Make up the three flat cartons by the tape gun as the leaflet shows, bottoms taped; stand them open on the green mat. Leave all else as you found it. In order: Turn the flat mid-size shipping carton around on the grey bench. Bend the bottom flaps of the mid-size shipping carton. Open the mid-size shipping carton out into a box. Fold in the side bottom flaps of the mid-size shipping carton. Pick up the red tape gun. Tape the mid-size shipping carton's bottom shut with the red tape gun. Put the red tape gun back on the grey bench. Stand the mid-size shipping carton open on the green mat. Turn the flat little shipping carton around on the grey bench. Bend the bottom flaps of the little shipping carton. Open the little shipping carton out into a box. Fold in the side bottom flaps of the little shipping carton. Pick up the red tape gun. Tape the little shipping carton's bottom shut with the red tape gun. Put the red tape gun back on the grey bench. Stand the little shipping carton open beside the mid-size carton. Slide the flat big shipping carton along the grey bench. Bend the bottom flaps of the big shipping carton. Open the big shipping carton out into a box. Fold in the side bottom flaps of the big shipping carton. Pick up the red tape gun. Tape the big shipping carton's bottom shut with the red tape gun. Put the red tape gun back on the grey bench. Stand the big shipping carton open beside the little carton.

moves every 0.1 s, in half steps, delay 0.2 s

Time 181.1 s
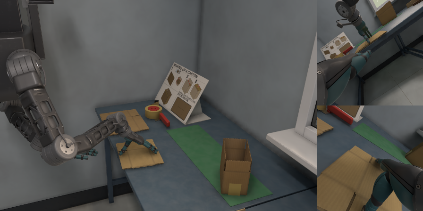C524 R470709569491600498597509522096t511473616i526645596m506655600r482645598e408649484 L399722563527596509410529469030t555396575i526356597m504347602r483355597e301660615

R440516471500484502500
R425518463499484504500
R429518463499486504500
R451516479
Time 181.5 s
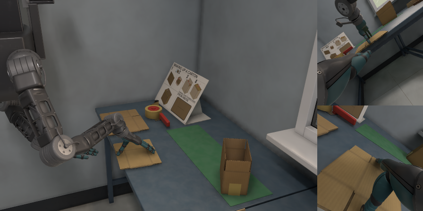C524 R466709567492600498596509527096t516473617i526645596m507654601r482645598e406648480 L399721563527596509410529469030t555396575i526356597m504347602r483355597e301660615

R473514490
hold
R488514496
R488516496 L498502498
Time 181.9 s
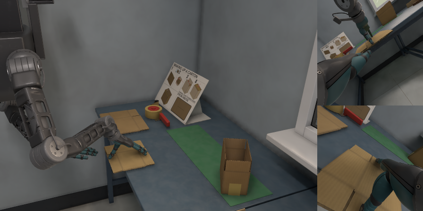C524 R457709563492600497594508533096t516475617i526645595m508655600r482645598e402645473 L399722563527596509410529469030t555396575i526356597m504347602r483355597e301660615

R490522497500500500500 L507508497503500494500
R492528499501500496500 L515516496504500486500e533512511
R492532499501500494500 L519520497504498484500e548518519
R492536499503500494500t499503501m495497503 L522520499506498485500e554518520
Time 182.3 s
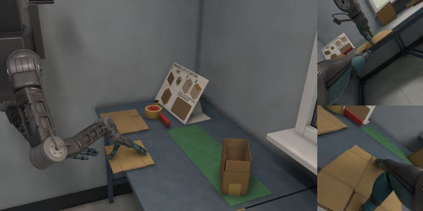C524 R457710563494600498594506533096t516474617i526645595m508655600r482645598e402645473 L400723562530595511410532469030t555396575i526356597m504347602r483355597e302660614

R492538497503500494500t499506502m492496504 L524518500506500485500e554516516
R493538495501500496500t504507504m491494506 L524514502504500488500e552512516
R493534495500500498500t505511506m492491509 L527510508503500494500e548510517
Rt505514508m493492509r502498502 L531502509e544508519
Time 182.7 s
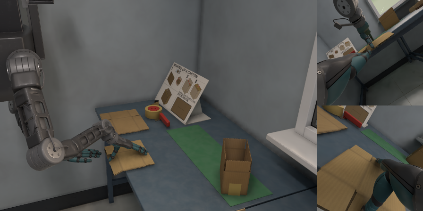C524 R458712564501600501594499533096t514469613i526645595m504656598r482646596e400646472 L406726562541590515415543470030t555396575i526356597m504347602r483355597e313663618

Rt506517509i501502496m495493508r503497503 L529498510500500500500e539506520
L525496512e537504522
L523494511e535504521
L523490509e526502516
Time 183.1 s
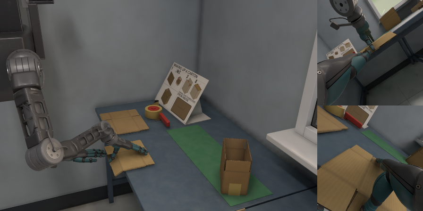C524 R458713564503600501594497534096t516470615i527646594m502657597r482646596e399646472 L413727564543589515416545470030t555396575i526356597m504347602r483355597e323665622

R496520497497504508500 L523488509
R502514500497504510500 L521488511500502500500
R508506503496504512500e520500513 L524488514m501498497
R518500505496506514500 L524490516500504500500
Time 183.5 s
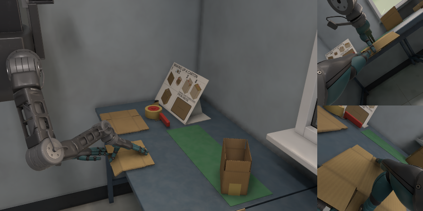C524 R458712564502600500594498534096t518472616i527646594m501657597r482646596e399646473 L417725566542589515416545470029t555396575i526356597m504348604r483355597e328665625

R521500507496506514500 L524492514m500497496
R521502507t492506503i501504495m510493509r499499502 L522494513500504500500
R519502507499504510500t490506503i501503496m511492510r499498504 L520496513
R519502507499504510500t491508504i500501498m511490511r498497504 L520496515500504500500m501498497
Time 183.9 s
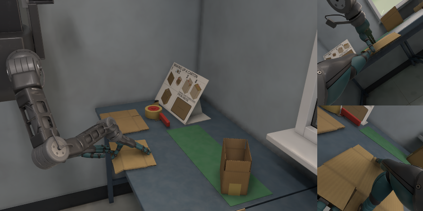C524 R462711565496600498595504531096t520472616i527646594m499657597r483645597e403646475 L422723569542589514415545472029t555396575i526356597m504348603r483355597e330666627

R513502506t493510504i500499502m511489512r498497503 L514496516500510502500
R506504503497500504500t496511504i499497504m509489512r497498501 L504496517499514506500m500498498
R500506500t501511505i499496504m504489511r498501497 L495498518499516510500m500498499
R496506499 L494498515498518512500
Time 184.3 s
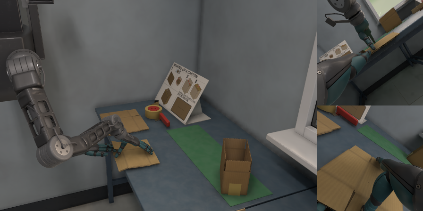C524 R465709566493600498596507529096t513474616i527647593m509654601r481643600e406647478 L425723571542590511413544476029t555396575i526356597m505348602r483355597e331666631

R496504499t504501501i500499501m489503496r502502498 L494498515498518512500m499498498
R494502501t504499500r502500501 L494498515498518512500
R496498499m489504494r502500501 L494500515498518512500m499500500
R498490500t503498499m493502496 L494502513496516512500
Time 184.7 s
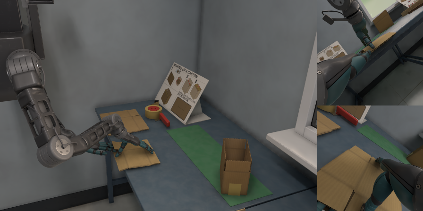C524 R465709566492600497595508529096t515475617i527643596m505655600r481645597e406647478 L424722574536593506408537487031t555396575i527356597m505345600r483355597e329666639

R500476498500500502500t503497498m502498502 L495504509497512508500r499501502
R499466496t503498499m506496505 L497508506499506506500i500499499m500502502
R499474494t498502501 Lm500503503r499502502
R497490495500502500500t497503502m503498503 L500508502i501499499r500504504
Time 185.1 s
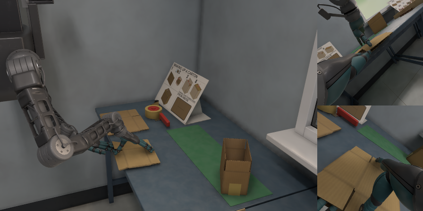C524 R465705566491600497595510529096t519472616i527643597m500656598r482644598e407646478 L422721576532595501405532497032t555396575i527356596m504343598r482353595e329665646

Rt497503502 Li500500499m501504504r500503503
Lr500503502
R500500500 L500500500500500500500i500501501r500506506
Lm501503503r499503502
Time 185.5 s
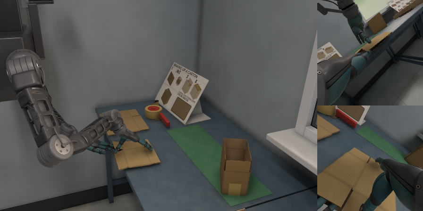C524 R464703565491600497595510528096t516475618i527643597m504653602r482644598e407645477 L423721576533594501406533497031t555396575i527355595m504345599r483354597e329665646

Li500501502m501503504r499501499
Lm501503504r499500498
Lr499500497
Li500500499m501501502
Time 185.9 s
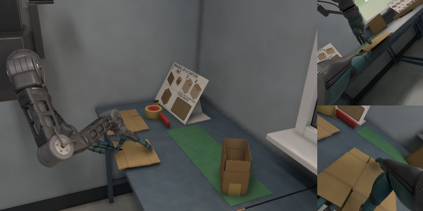C524 R464703565491600497595510528096t516476618i527643597m504653602r482644598e407645477 L423721576534594502406534497030t555396575i527356596m504347602r483357600e328665646

R497498493498502498500 L498508500499500506500i500499498r499500496
R486490474497508491500 L500516498499498508500i500500499m501502502r499498496
R471486449496512483500 L502520498499498510500i500500501r499499498
R450492426498514473500 L500518498r499500501
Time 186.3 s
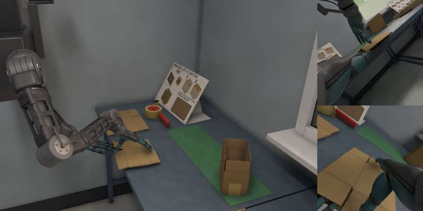C524 R464702564492600497596508527096t516476618i527643597m504653602r482644598e407645476 L423721576533594501406533497031t555396575i527356596m504345600r482356596e328665646

R433504421503508468500 L500514500499500508500i500502502
R416514429511496467500 Li500501501
R408522440519482468500e444418415 Li500502502r500502504
R408530450524470473500 L500514502m502507508r501502504
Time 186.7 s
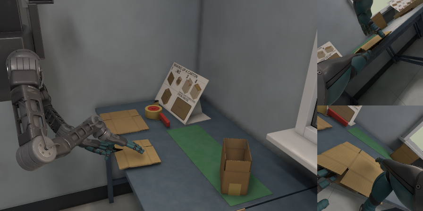C524 R453701550512599497597489520096t516476618i527643597m504653602r482644598e396639463 L423722576533594501406533496033t555396575i527355595m504343597r481353593e329665645

R414536455524464477500 Li500502502m502507509r501503504
R428544451519462481500 Li500501501m502507509r501504505
R442550441515460484500e502450476 Li500502502m502508510r501502503
R466554426502466488500e520458485 Li500501500m502510511r500503503
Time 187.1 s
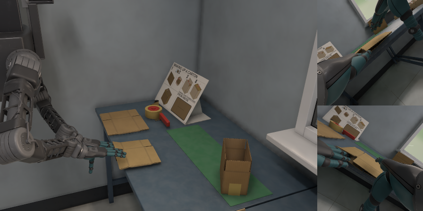C524 R435707540529594518587466537096t516476618i527643597m504653602r482644598e386622448 L423722576533594501406533496032t555396575i527356597m504343598r482354595e329665645

R488552417493474491500 Li500502501r500504504
R500532443493486495500 Li500501499r501504504
R501512478 Li500500498m502510510r501502503
R500502498 Li501499497m502509510
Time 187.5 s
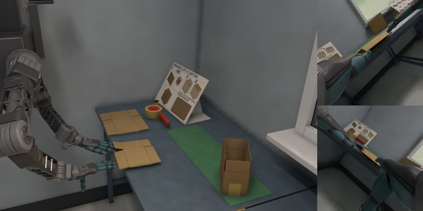C524 R429718525532591525573459555096t516476618i527643597m504653602r482644598e388614444 L423722576534594501406534495031t555396575i527357598m504345600r482355596e329665645

R500500500500500500500 Li501498496m502510511r501503504
Li500498495m502511511r501504505
Li500497494m502511511
Li500498496m501511512
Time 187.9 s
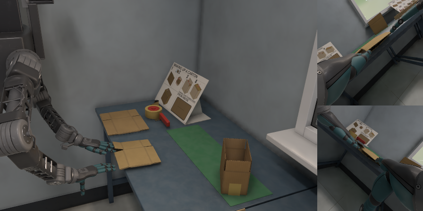C524 R429719524532591525573459556096t516476618i527643597m504653602r482644598e389613444 L423722576534594501406534496031t555396575i527356596m504344599r482354596e329665645

Li500501502m501512512
R500504500 Lm501513513
R501524504503500496500 L498520502i499503504r500505506
R501544506505502493500 L498524502m501513513
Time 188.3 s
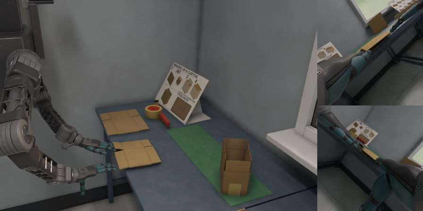C524 R429719524532591525573459556096t516476618i527643597m504653602r482644598e389613444 L423722576534594501406534496032t555396575i527354594m505345600r483354596e329665645

R501550508505502493500 L496526501r500505505
R505544509505500495500 L496526501i500501502m502514514r501506506
R519530509503500496500 L496526501
R529516510 Lm502515515
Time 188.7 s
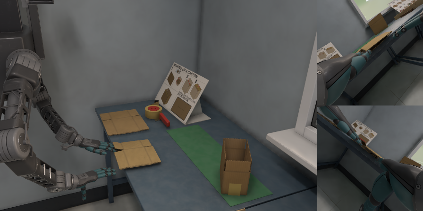C524 R429727526536589527571454554096t516476618i527643597m504653602r482644598e384621447 L423722576535594501406535496031t555396575i527356595m504345599r482354596e329665645

R535504509 Lm502516516r501507507
R535496509 Lr501507508
R527488506 Li500502503m502517516
R520482503 Lm502517517
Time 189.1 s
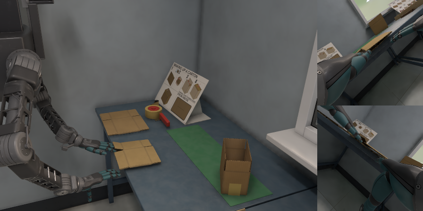C524 R435730528537588528571453553096t516476618i527643597m504653602r482644598e383627450 L424722576536593501407536496032t555396575i527355596m504345599r482354596e329665645

R512478498 Li500503503m502518517r501508508
R512474498m500501499 Li500505505r501508508
R516468498m498505495 Li500504503m502519517
R520464501m496509490 Li500502502r501508508
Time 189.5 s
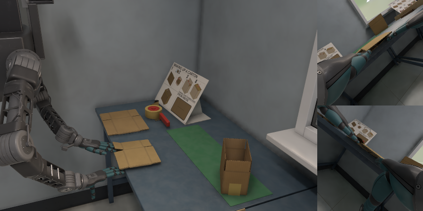C524 R438727529537589528571454553096t516476618i527643597m506650605r482644598e385625449 L424722576536593501407536496031t555396575i527356596m504345600r482354596e329665645

R527456506m493510488 Lm502518517
R525456512i499503497m493504494 Li500503503m502519517
R515460520i499504495m496504494 Li500502502r500508509
R508466527i499508490m501504494 Li500502503
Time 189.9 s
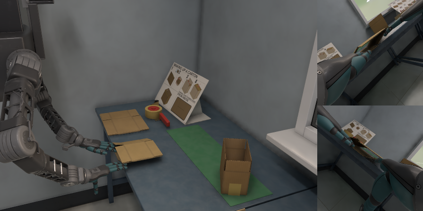C524 R443719529537589528571454554096t516476618i527641600m501655600r482644598e388620447 L424722576536593501407536496030t555396575i527356596m504346601r483355597e329665645

R505478521i500509489m505503496 Li500503503m503519518
Ri503509489m505500500 Li500502503m503520518
R498496502i505509488 Lm504520518r501508508
Ri507508489
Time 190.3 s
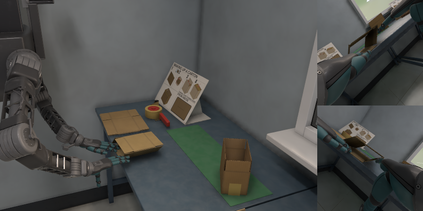C524 R445714533537589527571454553096t516476618i524642598m502657598r482644598e389618447 L425722576536593502407536495030t555396575i527357597m503345601r482355597e329665645

Ri508506491 Lm504521518
Ri508502497 Li500503503r502508508
Ri505497503m500502497
Ri501495506 Li500502502m505520518
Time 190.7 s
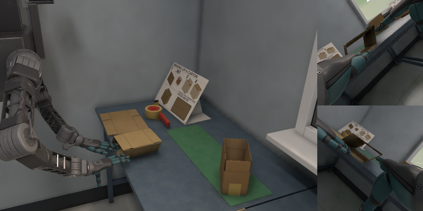C524 R445713533537589528571454553096t516476618i529648591m504655601r482644598e389618447 L425722576536593502407536495030t555396575i527356597m503346601r482355598e329665645

R496502501i497494507
R511500508500490500500i495493507 Li499502501
R530498519500482500500i495496504 Lr501507507
R532492527500482500500i498502499 L486528498i499502502m505520517
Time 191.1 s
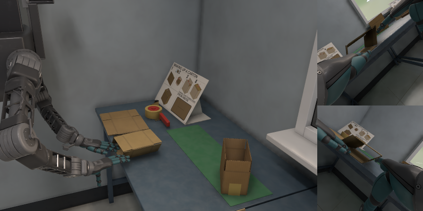C524 R445713534537588528571453553096t516475618i527641600m504655601r482644598e389618447 L425722576536593501407536495030t555396575i527357597m504346602r482356598e329665645

R513488536500488500500i502507494 Li499501502
R494490544498494500500i508509489
R481494550i511504495 Li500503503m505521518r502507507
R472500552500498500500i511503496 Li500503503
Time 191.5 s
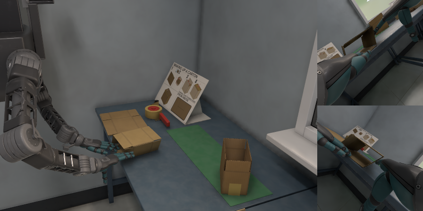C524 R450712540534588532565453560096t516475618i521640601m504655601r482644598e392620448 L425722576536593502407536495030t555396575i527356596m504346601r482355598e329665645

R473508549i511503495 Lr502506507
R476514541i510503495 Li500503503
R479514529i509503495 Lm505521518
R483512520i505503495 Li500503504
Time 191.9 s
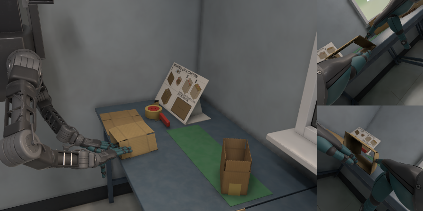C524 R447712550534588532565453560096t516475618i529642599m504655601r482644598e389626451 L425722576536593502407536495030t555396575i527357597m504346601r483355598e329665644

Ri501504495 Li499502503m505521518
R495502495i496504495 Li499503504r501506506
R501496480i494504494 Li499503503
R510490461i493504494 Lm505522518
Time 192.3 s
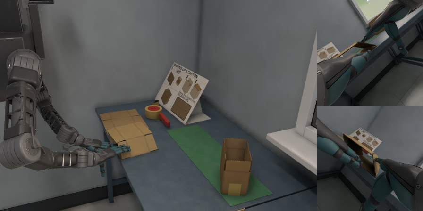C524 R445713553535588533565452560096t516475618i530646594m504655601r482644598e388630453 L425722576536593501407536495030t555396575i527356597m504346602r483355598e329665644

R514490445i496503494
R513496437i501503495
R506504434i505501499 Lr500506506
R501508452i505498502
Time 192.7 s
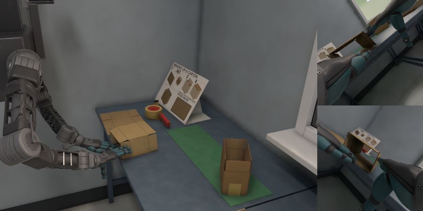C524 R448711545534588533564453560096t516475618i522650589m504655601r482644598e389624450 L425722576536593501407536495030t555396575i527357597m504347602r483355598e329665645

Ri503497505
Ri500494508
R496500499
Lr500505506
